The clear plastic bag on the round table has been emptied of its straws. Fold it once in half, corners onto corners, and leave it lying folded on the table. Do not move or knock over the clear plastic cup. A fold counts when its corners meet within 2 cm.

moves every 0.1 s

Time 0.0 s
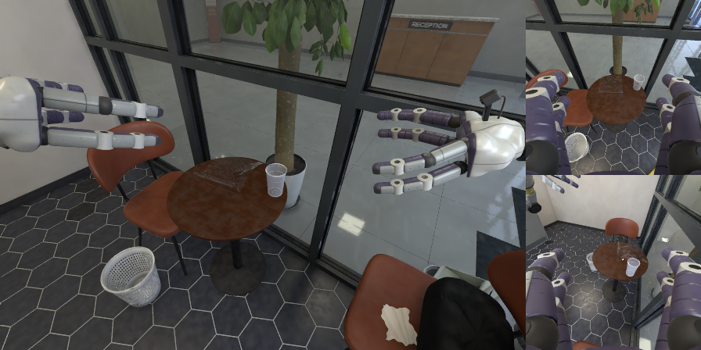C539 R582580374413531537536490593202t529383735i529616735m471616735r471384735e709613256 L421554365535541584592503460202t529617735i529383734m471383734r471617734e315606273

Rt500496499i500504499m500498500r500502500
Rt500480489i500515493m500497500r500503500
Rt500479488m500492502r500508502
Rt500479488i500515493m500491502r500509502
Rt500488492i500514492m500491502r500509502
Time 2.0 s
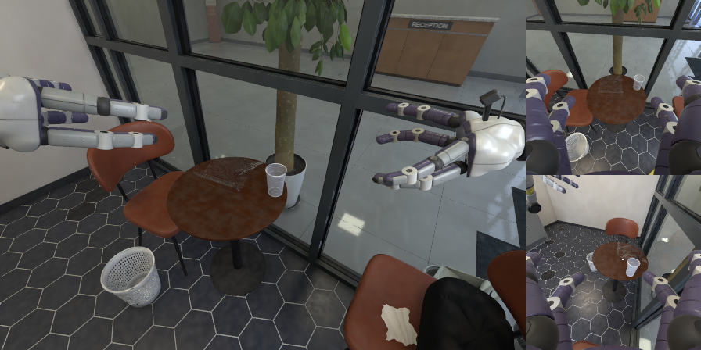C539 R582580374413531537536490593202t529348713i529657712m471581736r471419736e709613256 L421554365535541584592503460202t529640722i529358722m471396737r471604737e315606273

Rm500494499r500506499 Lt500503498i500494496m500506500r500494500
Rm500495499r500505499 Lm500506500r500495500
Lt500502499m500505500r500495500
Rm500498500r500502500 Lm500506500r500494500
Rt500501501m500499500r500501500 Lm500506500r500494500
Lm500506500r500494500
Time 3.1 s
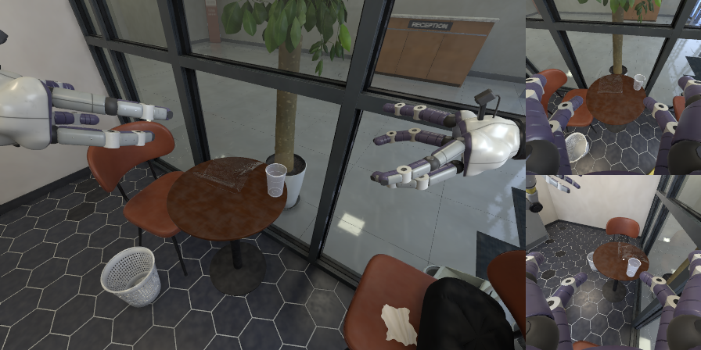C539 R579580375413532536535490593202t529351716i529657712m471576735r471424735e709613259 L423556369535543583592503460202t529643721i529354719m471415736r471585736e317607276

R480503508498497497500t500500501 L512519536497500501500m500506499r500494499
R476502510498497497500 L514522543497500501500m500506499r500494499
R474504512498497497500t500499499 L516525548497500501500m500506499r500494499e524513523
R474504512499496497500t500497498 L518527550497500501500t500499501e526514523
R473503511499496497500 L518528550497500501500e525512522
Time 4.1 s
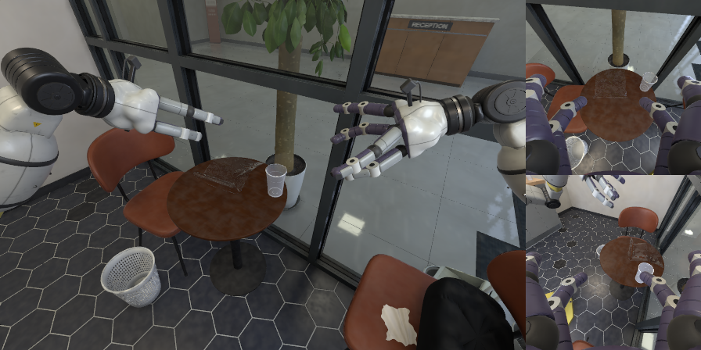C539 R553585385413544521520494598202t529347715i529657712m471576735r471424735e689615294 L439583416534558575591502458202t529642722i529354719m471424735r471576735e341613300

R474504511499497497500t500499499 L517527548498499501500
R474503510499497497500t500498499 L517526547498499501500
R473504511498497497500t500498499 L517526549498500501500e530503519
R472504511498497497500t500499499 L516527550498500501500
R473503511499497496500t500499499 L516527549498499501500
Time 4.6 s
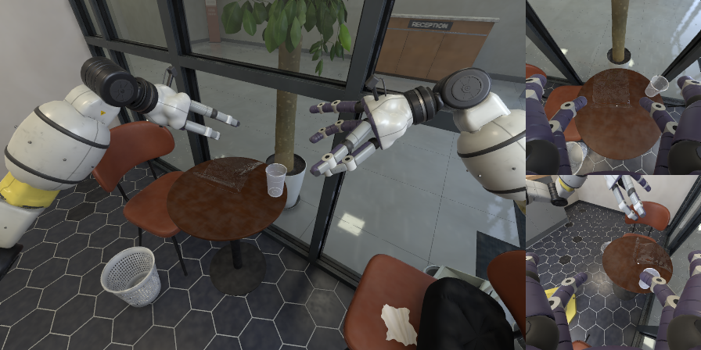C539 R539587390414550512512497599202t529344713i529657712m471576735r471424735e676614309 L447597442533564569590501457202t529642722i529354719m471424735r471576735e356612312

R474503511499497496500t500500499 L516526548498499501500
R473504511499497497500t500501500 L517526549498499501500
R473505512499498497500 L517526549498499501500e537494519
R475503510499498497500 L516524545499499501500e536494517
R480502509499498497500t500501501 L513520537500498501500e530494513
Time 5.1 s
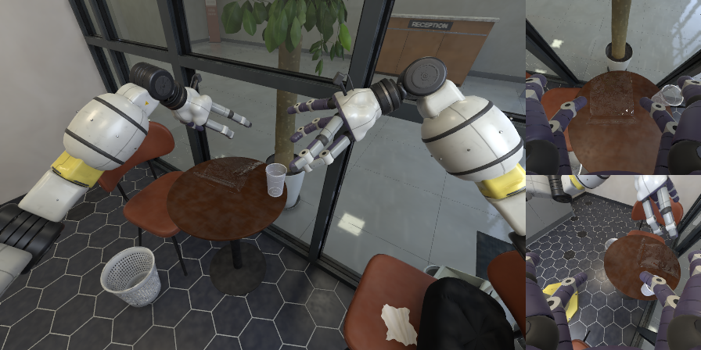C539 R525589395417555505505500600202t529345712i529657712m471576735r471424735e662610322 L456610467532570564590499456202t529642722i529354719m471424735r471576735e375605323

R484501506 L509515529501498501500e524494510
R488502504500499499500 L507511521501498501500e518496507
R493501503 L504507513e511500504
L501503506
hold
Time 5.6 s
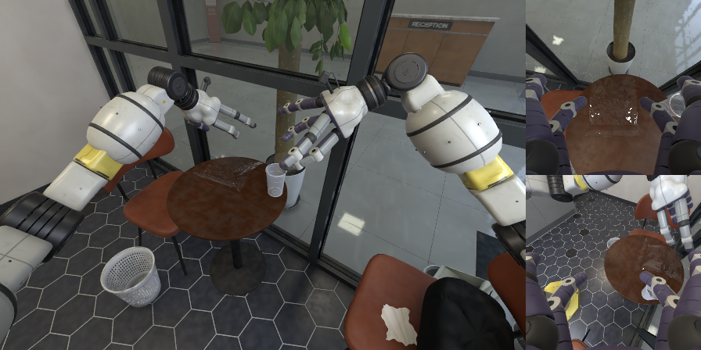C539 R520590397418557502502500600202t529346713i529657712m471576735r471424735e656609326 L459616477530571563590499457202t529642722i529354719m471424735r471576735e384603327

hold
Rt500499499
R500503500 L500503500500500500500e497498501
R500507500e498509501 L500506500e491496501
R500513500t500501500e496518501 L500513500e488499501
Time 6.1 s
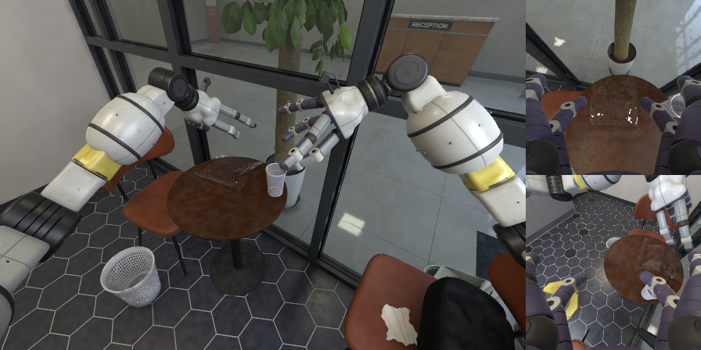C539 R520590397418557502503500600202t529345712i529657712m471576735r471424735e657609326 L459616477530571564591500458202t529642722i529354719m471424735r471576735e382601327

R500520501t500501501e494525501 L500520500e487505500
R500525501t500501501e495529500 L500525500e488509499
R500528500t500502501e496530499 L500527500e489512499
R499525499t500500499e497527500 L499525500e492514500
R499523500t500500499e497525501 L499523500e494515500
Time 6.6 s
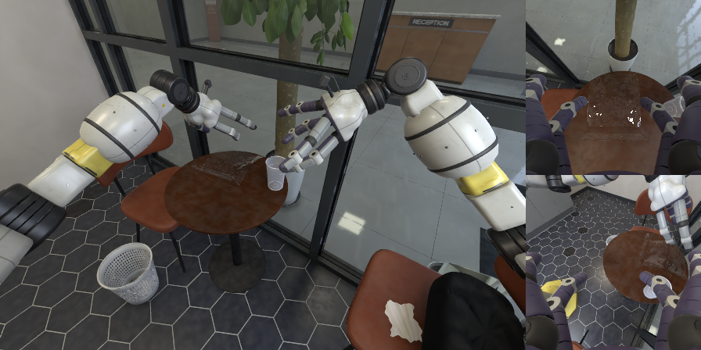C539 R520592397418557502503500600202t529347714i529657712m471576735r471424735e655613325 L459618477529571564591500458202t529642722i529354719m471424735r471576735e377596326

R499521500t500502501e497524501 L500521499e495515500
R500520500t500503503e498522501 L500519500e496514501
R500521500t500504503e498522501 L500520500e496515501
R500522500e498523501 L499522500e496515501
R500521500t500500501e498523502 L499522500e496515501
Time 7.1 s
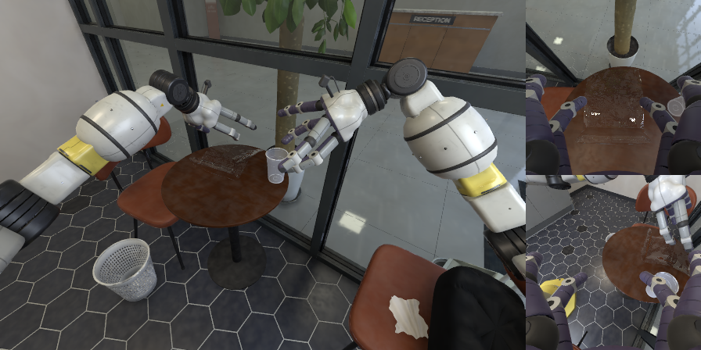C539 R520592397418557503503500600202t529350716i529657712m471576735r471424735e653615325 L459618476530571564591500458202t529642722i529354719m471424735r471576735e375594326

R500521500t500500501e498524502 L500521500e496516501
R501522500t500500501e497525502 L501521500e497517501
R500522501t500498499e497524502 L500521500e497516501
R500521500t500497498e498523502 L500521500e496515501
R500520499e497523503 L500519499e495514501
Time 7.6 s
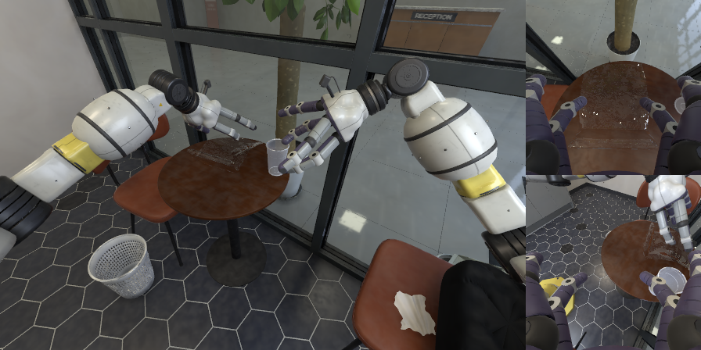C539 R520592396418557502503500600202t529348716i529657712m471576735r471424735e653615324 L459617475530571564591500458202t529642722i529354719m471424735r471576735e373590325

R500516500t500497498e497522504 L499517500e495512502
R500510500e496515504 L499509500e496506502
Re497507503 Le498500501
Rt500498499
R500500500t500498498
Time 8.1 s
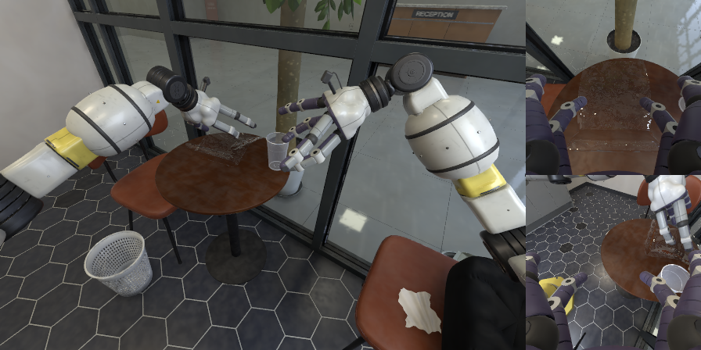C539 R520589394418557502503500600202t529345713i529657712m471576735r471424735e652615325 L459614474530570564591500458202t529642722i529354719m471424735r471576735e371586325

hold
hold
Rt500501501 L502507503
R499500500 L505515507
R498501500 L507526511
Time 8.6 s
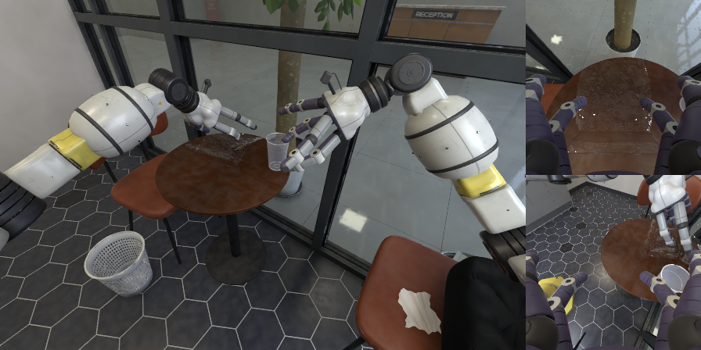C539 R520590395418557502503500600202t529344713i529657712m471576735r471424735e651615325 L460618475530571564591500458202t529642722i529354719m471424735r471576735e372587325

R498501500 L507529512
R497500500 L506528509
R497501501 L504524506
R496501501500501501500 L501521503
R495501501t500500499 L501519502
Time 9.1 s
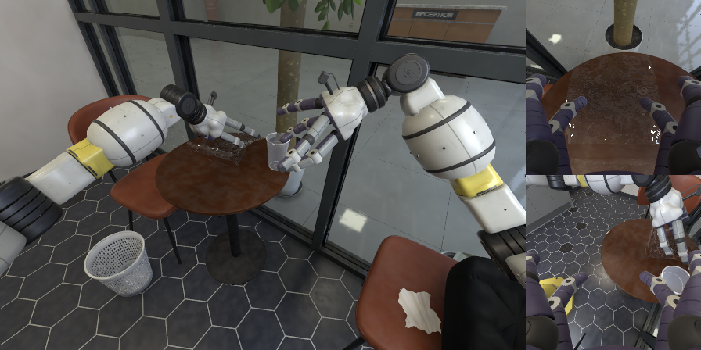C539 R519590395418557502503500600202t529345713i529657712m471576735r471424735e650616325 L463630479530571564591500458202t529642722i529354719m471424735r471576735e377592326

R495502501 L501517501
R494502501500500501500 L501516501
R494501501t500501501 L500512501
R493502501500500501500 L500508499500501500500
R493502501 L497508492500503501500m500501500
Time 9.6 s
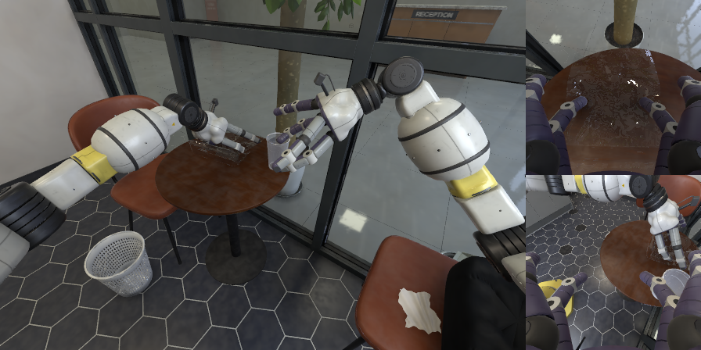C539 R515590395417556503504500600202t529346713i529657712m471576735r471424735e649617326 L463636480531570564590500457202t529642722i529354719m471424734r471575734e378595326

R492503501500500501500 L495508482500506501500m500502500
R492502501 L490508470499509501500m500503500
R492502502500501501500t500500499 L488508461499513501500m500504500r500501501
R492502502t500499499 L486508457499516501500
R492502502500500501500t500500499 L486508456499517501500m500500501r500502501
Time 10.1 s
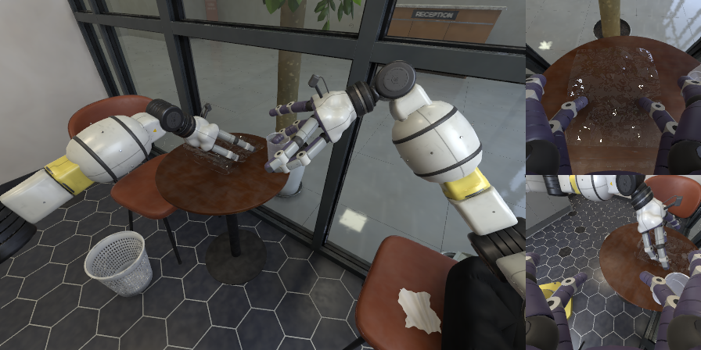C539 R511591396416554504504500600202t529346713i529657712m471576735r471424735e646618326 L460636465541569559583500444202t529642722i529354719m471427734r471574735e362599318

R492503502t500502501 L486508454499519502500m500498500r500503501
R492503502500500501500 L487508453498520502500r500504501
R490503502t500503502 L487509456498520502500r500505501
R489505503500500501500t500503502 L488509458498520502500r500506500
R486507503 L488509461499520502500r500507499
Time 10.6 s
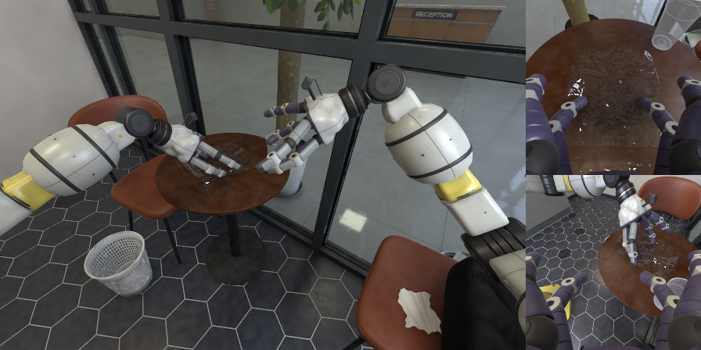C539 R507593397416553503504500600202t529348714i529657712m471576735r471424735e643619327 L455636444555569547565500424202t529642722i529354719m471425735r471574735e345602307

R485509504500500501500 L489509462499520502500r500507499
R483510504t500502502 L490508465499520502500
R483511505501500501500 L491508468499519502500r500506499
R482513505 L492508471499519502500r500504500
R482513505500501501500 L492508473499519502500r500503500
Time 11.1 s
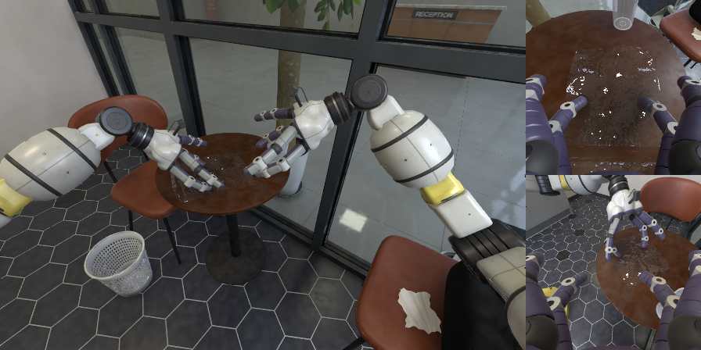C539 R498598399415552503503500600202t529352717i529657712m471576735r471424735e637622328 L450636424567570525535500406202t529642722i529354719m471424734r471577734e339603302

R483511504500501502500t500499500 L494508478499519501500m500502501r500501501
R484511504 L495508481500519501500r500500502
R487511504t500499499 L496508485500518501500m500504501r500498502
R489510503t500498499 L497508488499517502500m500501500r500501501
R492506502 L498508492500514502500m500501499r500505500
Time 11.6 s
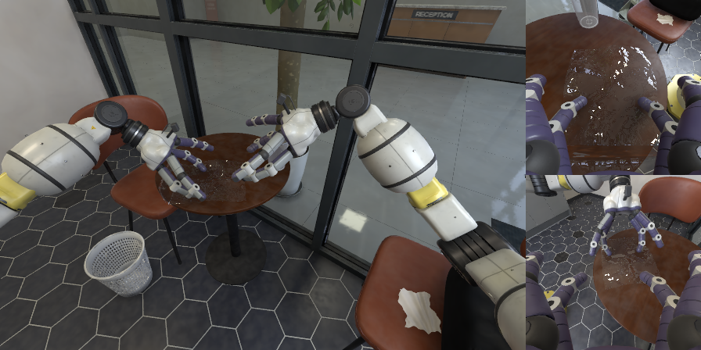C539 R490603401414551503504500600202t529350716i529657712m471576735r471424735e632625328 L448636415572570504506500400202t529642722i529354719m471424735r471572735e343603305

R494504502t500499500 L499508494500511502500r500508499
Rt500498499 L498508496500507501500m500503499r500512499
Rt500497498 Lr500514499
Lm500505501r500513499
R500500500t500497498
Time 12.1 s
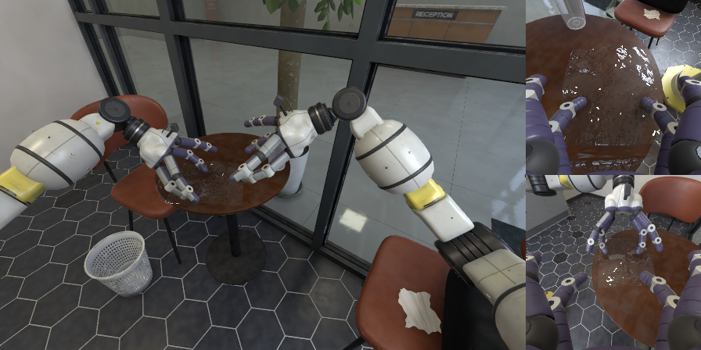C539 R489604401414551504504500600202t529346714i529657712m471576735r471424735e631626328 L448636413571570497496500400202t529642722i529354719m471424734r471579734e346601308

R499501501t500498498 L500506498
R496503503500500501500t500498498 L500502498500500502500
R491505506 L500496498
R486508509500500502500 L499487499500500503500m500500501r500489501
R483509511500500502500t500501500 L499478500500500503500m500498500r500487501
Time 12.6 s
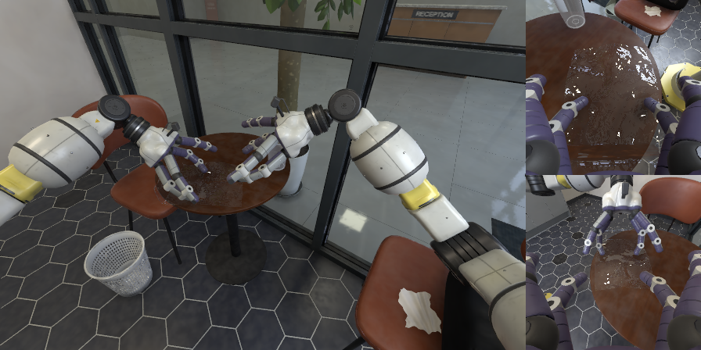C539 R486606403413549503504500600202t529344712i529657712m471576735r471424735e629627328 L448634413569572498496500400202t529642722i529354719m471427735r471585733e346599308

R485509509500500502500t500501501 L499478500500501503500r500490501
R490506507t500501501 L500486500
R495503503t500501501 Lr500501500
hold
hold
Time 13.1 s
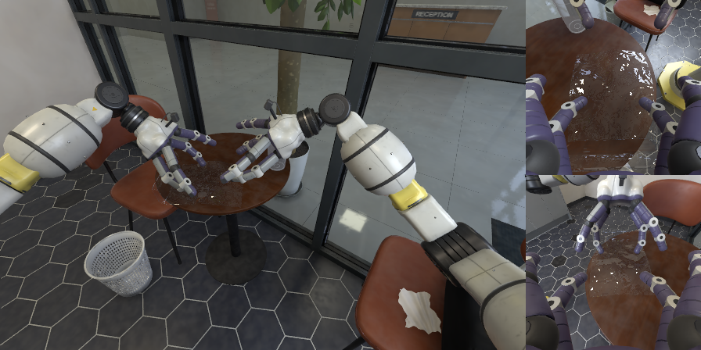C539 R481609406412548503503500600202t529346713i529657712m471576735r471424735e624628329 L447628413567574497495500400202t529642722i529354719m471425735r471575734e347595310

R488505506500500502500 L497497501500500501500
R476510511500499504500 L494494502500499502500
R469515513500499505500 L491492503500499503500
R471514512501500505500 L491493502500499503500
R473514511501500505500 L492491502501499503500
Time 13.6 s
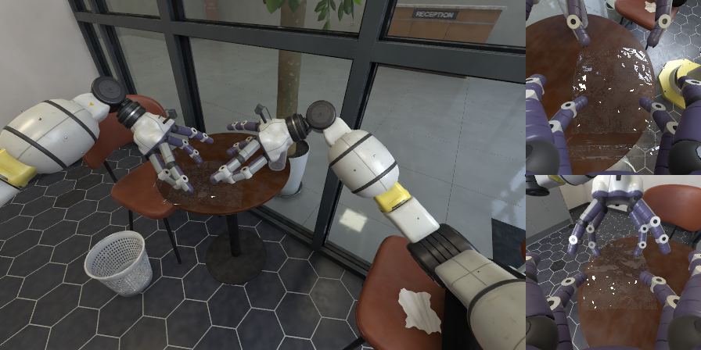C539 R470613410410543501501500600202t529346713i529657712m471576735r471424735e615630330 L444625414565576498496500400202t529642722i529354719m471425735r471575734e346592310

R472515511501501505500 L491493501500499503500
R470519509500501506500 L489492502500499504500
R468523506500502507500 L487491502500499504500
R470526503501502508500 L487493502500499503500
R475526501501502507500 L488498500500499502500
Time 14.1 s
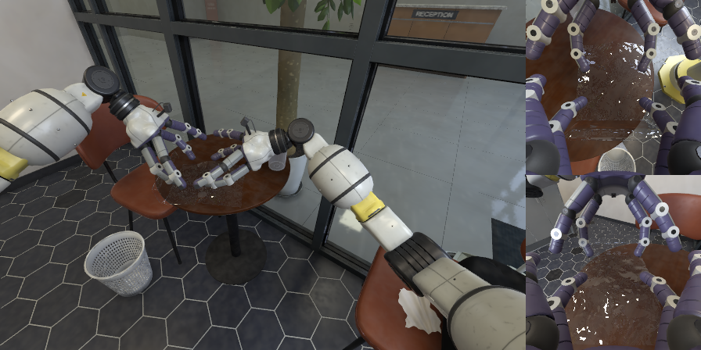C539 R455622414405533500500500600202t529346713i529657712m471576735r471424735e602637327 L438621414560580499498500400202t529642722i529354719m471425735r471575734e345588310

R484525501501502506500 L489500500500500502500
R491524500 L490499500500500502500
R496522500500501502500 L490498501500500502500
R498521500500501502500 L491499501
R499517500 L493500500500500501500
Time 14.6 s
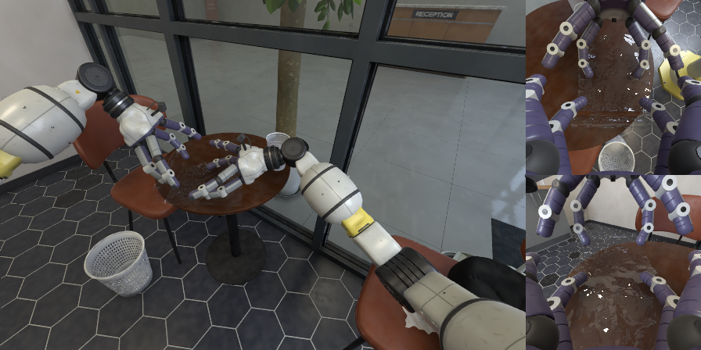C539 R450633414404527501501500600202t529346713i529657712m471576735r471424735e597645322 L433621415558581499499500400202t529642722i529354719m471425735r471575734e344586309

R500513500 L496500500
R500505500
L499500500
R500503500
hold
hold
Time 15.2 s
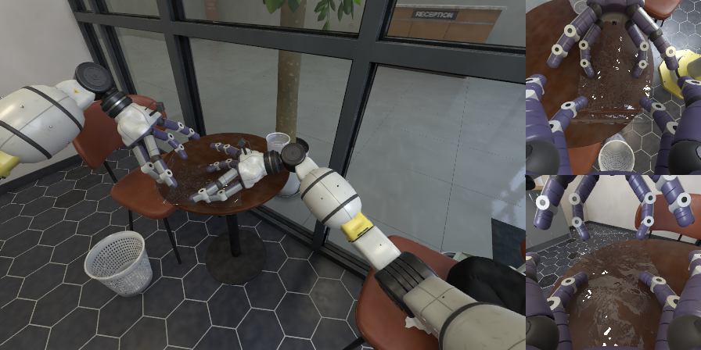C539 R450636414403526502502500600202t529346713i529657712m471575735r471424735e597647320 L431621415558582499499500400202t529642722i529354719m471425735r471575734e343586309

R500504501 L496501500500500499500
R500505501 L490501500500500498500
R500505500 L483502501500500496500
Rr500501500 L479503501500500494500
L478505501500500493500
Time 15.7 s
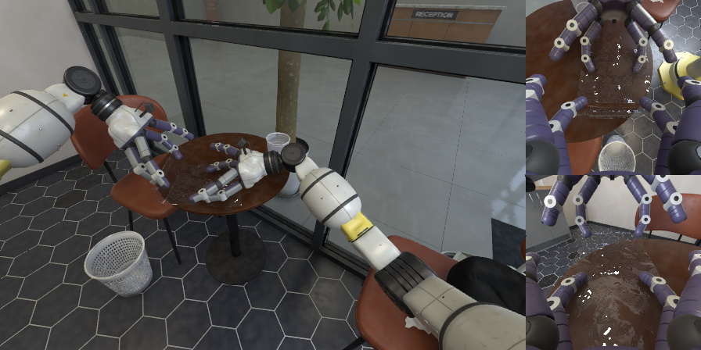C539 R450636414403525502502500600202t529346713i529657712m471575735r471424734e597647320 L425622415563578499499500400202t529642722i529354719m471425735r471575734e340588307

Rr500502500 L480507500500500492500
L482509501499500491500
Rr500503501 L483511501499500491500
L484514501499500490500
L485515500500500490500
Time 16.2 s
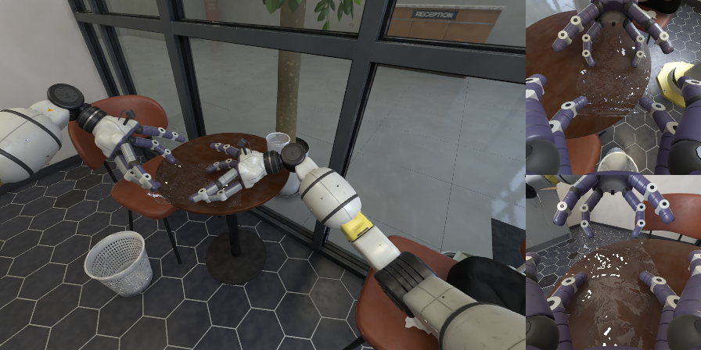C539 R450636414403526502502500600202t529346713i529657712m471576735r471425735e597647321 L416626415574567499498500400202t529642722i529354719m471425735r471575734e337595303

L487517501500499491500
Rr500503500 L491515501499499492500
Rr500502499 L493513501499499494500
L494513500500500496500
Rr500501499 L496507500500500498500m500499500
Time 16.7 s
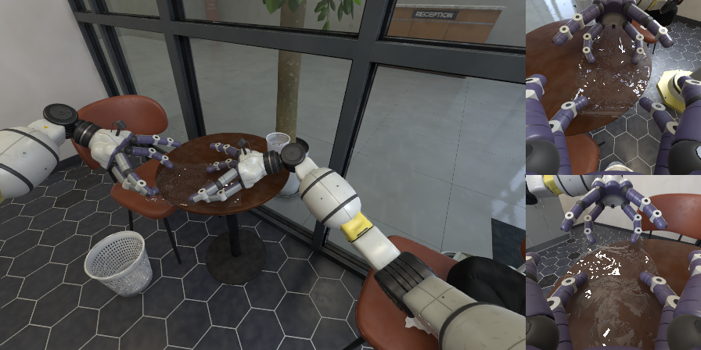C539 R449636414403525502502500600202t529346713i529657712m471576735r471425734e597647320 L412632415582557499498501400202t529642722i529354719m471426735r471575734e336602300

L498501500
Rr500500501 L500491501
L501482501
L501478500
Rr500500501 L499480500
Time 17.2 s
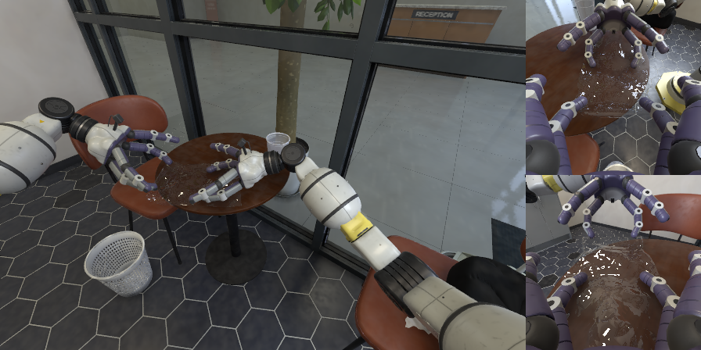C539 R450636414403525502502500600202t529346713i529657712m471575735r471425735e597647320 L412625415582558499499500400202t529642722i529354719m471425735r471575734e336600300

L494483500
Rr500501501 L489487501
Rr500501500 L482495501
Rr500501499 L477501501
Rr500501498 L476505501
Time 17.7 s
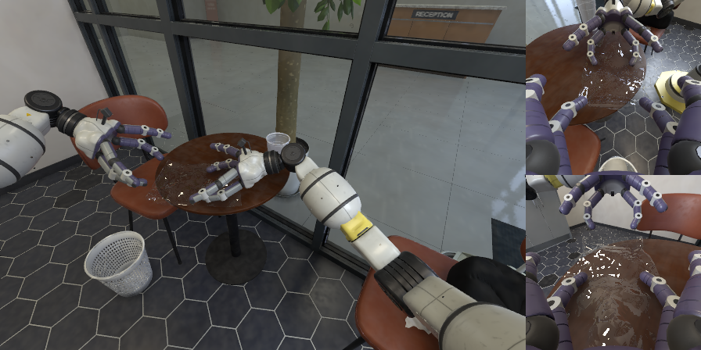C539 R450636414403525502502500600202t529346713i529657712m471576735r471425735e597647320 L404622415582557499498500400202t529642722i529354719m471425735r471575734e335596300

Rr500501498 L479505501
L488503501
Rr500500501
hold
hold
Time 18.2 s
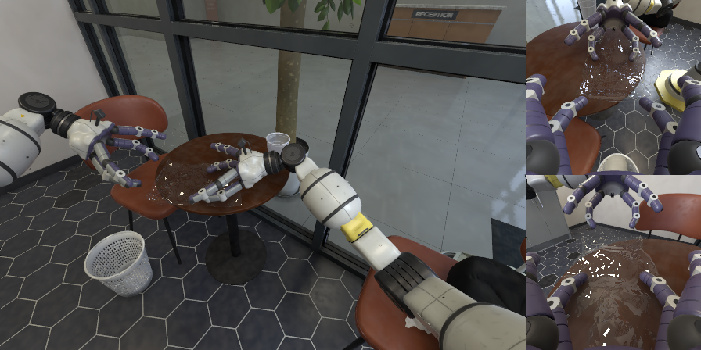C539 R450636414403525502502500600202t529346713i529657712m471575735r471425734e597647320 L400623415582557499498500400202t529642722i529354719m471425735r471575734e335596300

R499505500r500500502 L495502500
R496505500r500501502 L490503500500499501500
R493505499 L483504499
R489505498 L478505499500499501500
R486505497500501500500r500501499 L475506499500499502500
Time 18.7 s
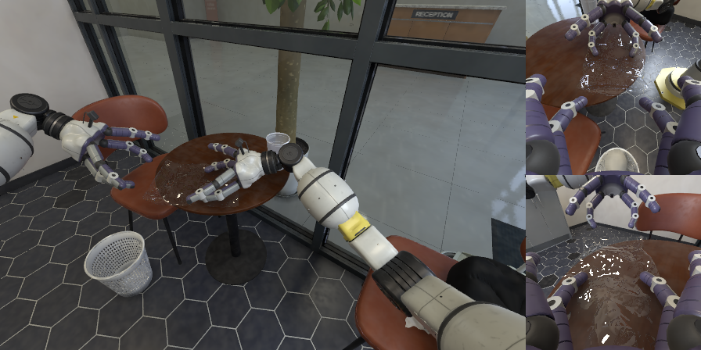C539 R447636414403526502502500600202t529346713i529657712m471576735r471425736e595647321 L392624415581558500500500400202t529642722i529354719m471425735r471575734e333595299

R484505496r500500498 L476507499500498502500
R484505496r500498498e495501499 L481507499
R484505497500501499500r500499499 L486508500
R486505498r500499500 L493508501500500501500e504506502
R487505497500501500500r500500501 L498508500e505510502
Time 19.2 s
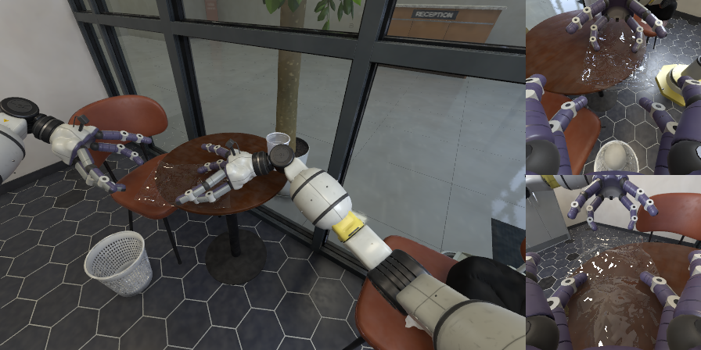C539 R440636413404526503503500600202t529346713i529657712m471576734r471425734e592646321 L384628414580560501501501400202t529642722i529354719m471425735r471575734e332596298

R490505498 L501509500e505510502
R493505498 L501507500e504508501
Rr500500501 L501504501e503505501
Rr500500501
hold
Rr500499501
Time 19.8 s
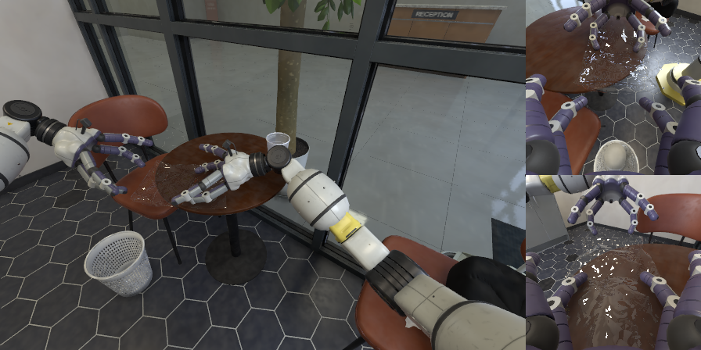C539 R438636412403526504504500600202t529346713i529657712m471576734r471425735e590646321 L385630414580560501501500400202t529642722i529354719m471425735r471575734e334599298

L500501500
Rr500499500 L501507500500500499500e508514502
Rr500499499 L502513500500500498500e517527505
L505517500499500497500e521530506
Rr500498498 L507515500499500497500e520526506
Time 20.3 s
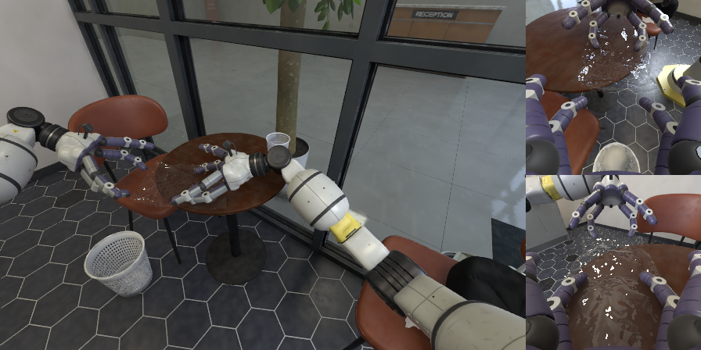C539 R438636412403526504504500600202t529346713i529657712m471576734r471425734e590646321 L386635414582557501502500400202t529642722i529354719m471425735r471575734e339608299

L513509499500501498500e515519505
Rr500498499 L519504499500502499500e511511504
Rr500498501 L522501499500503499500e508505504
Rr500499502 L522498500499503499500
Rr500501502 L520498499499503500500
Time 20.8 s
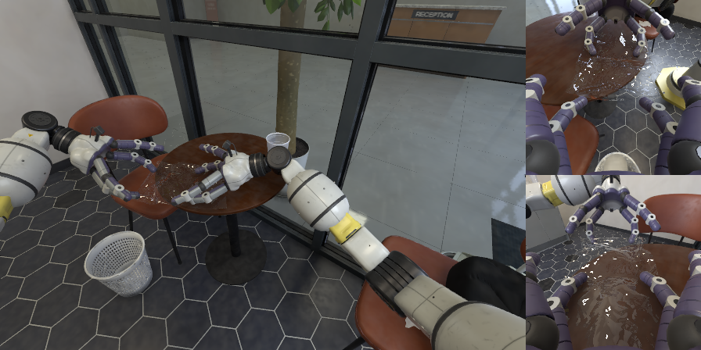C539 R438636412403525504504500600202t529346713i529657712m471576734r471425734e590647321 L395636414583556498498500400202t529642722i529354719m471425735r471575734e344613301

Rr500502502 L519495499500503500500
Rr500502502 L516488499
L512481500
Rr500501500 L510473500
Rr500500499 L511469500
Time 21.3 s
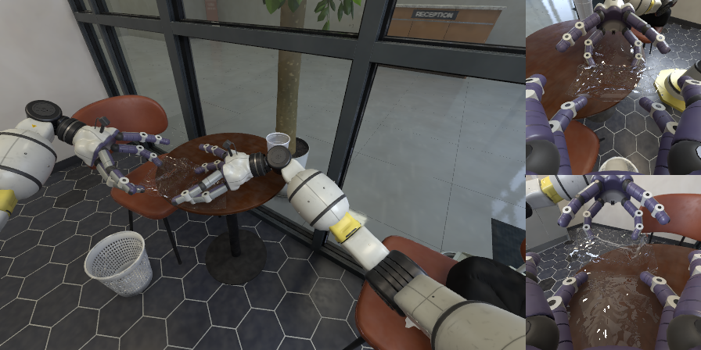C539 R438636412403525503504500600202t529346713i529657712m471576735r471426736e590646321 L402626413583556497496500400202t529642722i529354719m471425735r471575734e346612303

Rr500498498 L515468500
Rr500496497 L520468499
Rr500495497 L525468499500501501500
Rr500497499 L527471499
Rr500499501 L530477499
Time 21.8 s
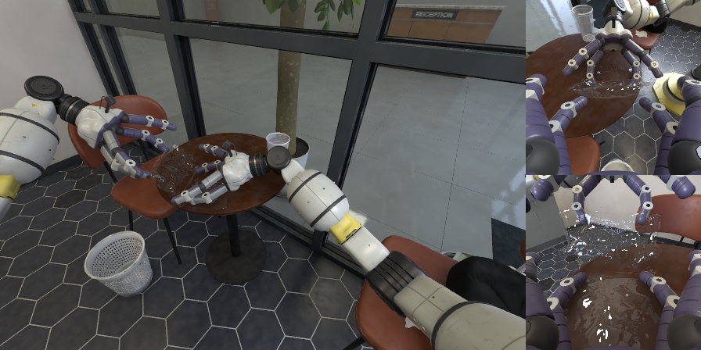C539 R437637412403525504504500600202t529346713i529657712m471575734r471424733e590647321 L414610413581558497496500400202t529642722i529354719m471425735r471575734e348607307

Rr500501502 L531482499500500500500e511502507
Rr500503503 L532487499
Rr500505503 L529489499500500500500
L516494499
L501498500
